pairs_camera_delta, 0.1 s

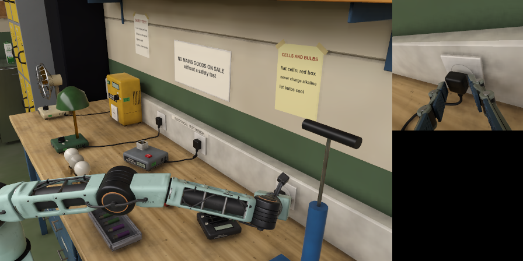R 261 215 1090, 34 6 94, 93 14 -35, 42. Camera 697, 0 -93 -37

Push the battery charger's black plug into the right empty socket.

position x=+4 y=-1 z=+3 rotation rx=+0.1 ry=+0.3 rz=-0.3 grip=-10
